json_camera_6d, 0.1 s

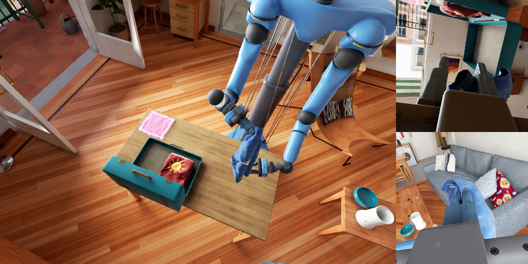R 229 -5 849, 67 68 -31, -74 56 -38, 3. L 279 211 1207, -97 5 24, -8 84 -53, 37. Base. Camera 1310, 4 -53 -85
{"right": {"position": [0.229, -0.005, 0.849], "rotation": [0.088, -0.479, -0.873, -0.739, 0.557, -0.380], "gripper": 0.003}, "left": {"position": [0.279, 0.211, 1.207], "rotation": [0.233, 0.532, 0.814, -0.084, 0.845, -0.529], "gripper": 0.037}, "base": [0.000, 0.000, 0.000]}

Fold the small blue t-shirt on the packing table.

{"right": {"position": [0.229, -0.005, 0.849], "rotation": [0.087, -0.480, -0.873, -0.738, 0.558, -0.380], "gripper": 0.000}, "left": {"position": [0.279, 0.211, 1.207], "rotation": [0.232, 0.533, 0.814, -0.083, 0.844, -0.529], "gripper": 0.034}, "base": [0.000, 0.000, 0.000]}
